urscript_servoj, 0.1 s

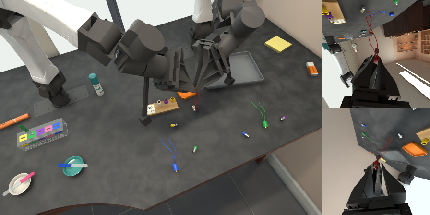R joints 45 4 110 14 60 -70, 356 64 159, 12 83 -54, -72 -30 -63, 28. L joints 13 -16 141 -6 30 -50, 355 95 150, 22 -94 -24, 91 12 39, 13. Camera 646 -129 574, -54 21 -82, 44 90 -6
servoj([0.7803, 0.0731, 1.9247, 0.2462, 1.0406, -1.2281]) # right
rq_move(161) # right
servoj([0.2334, -0.2708, 2.4592, -0.1095, 0.5231, -0.8655]) # left
rq_move(211) # left

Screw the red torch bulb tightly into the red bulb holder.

servoj([0.7884, 0.0329, 2.0207, 0.1849, 1.0522, -1.6448]) # right
rq_move(225) # left
